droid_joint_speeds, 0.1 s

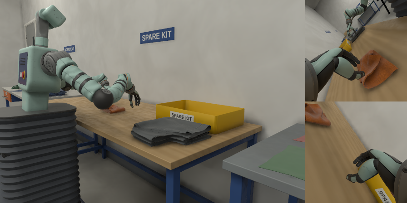R joints 24 55 -19 119 66 -76 44, 490 -244 107, 13 5 -99, 92 37 14, 37, tips 13 14 104, 17 64 105, 3 64 105. L joints 48 36 -15 68 127 -106 -39, 547 185 102, 0 -28 -96, 0 96 -28, 25, tips 13 -20 104, 18 -56 106, 3 -57 105. Torso joints 249. Base. Camera -288 -1369 349, 63 76 -16, 77 -63 0

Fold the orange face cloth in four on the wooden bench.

[0.00, 0.00, 0.00, 0.00, 0.00, 0.00, 0.00, 0.54, 0.000, 0.000, 0.000, 0.000, 0.000, 0.000, 0.000, 0.000, 0.000, 0.04, -0.19, 0.23, -0.74, 0.32, -0.13, -0.63, 0.74, 0.000, 0.000, 0.000, 0.000, 0.000, 0.000, 0.000, 0.000, 0.000, 0.000, 0.000, 0.000, 0.00]
